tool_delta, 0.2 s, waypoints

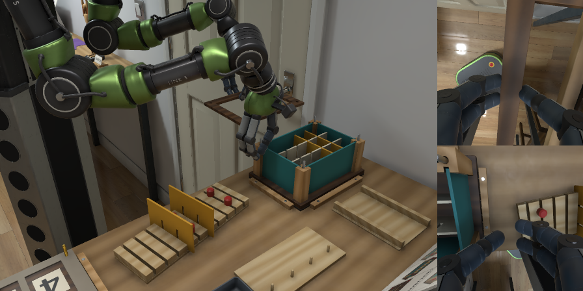R 75 433 747, -10 99 -10, -73 -14 -67, 12, tips 0 -15 145, 12 14 147, -12 14 147. L 45 423 1055, 0 100 0, 61 0 -79, 17, tips 0 18 145, 12 -16 146, -12 -16 146. Base. Camera 566, -1 49 87, 100 2 0

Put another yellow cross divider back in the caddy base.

R485580516498500495501t500501500i500500500m500500500 L500500500500500500485t500477490i500517493m500518492 B500500500
